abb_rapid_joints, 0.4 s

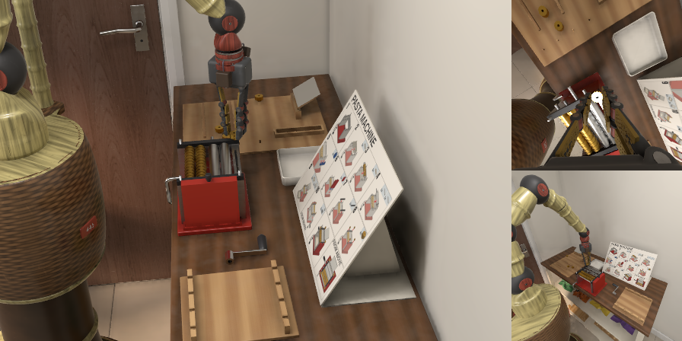R joints -36 4 44 92 0 41 124, 443 302 159, -1 0 -100, 100 4 -1, 22. Torso joints 272. Base. Camera 1177 -1131 1026, -37 77 -52, 91 40 -5
MoveAbsJ [-36.1,3.8,44.0,91.7,0.1,40.5,123.6], vmax, fine, tool0;
g_MoveTo 22.1;
Set_torso [272.3];
Set_base [0.0,0.0,0.0];

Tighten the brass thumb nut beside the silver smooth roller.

MoveAbsJ [-36.2,3.9,44.0,91.6,0.0,40.7,123.9], vmax, fine, tool0;
g_MoveTo 40.2;
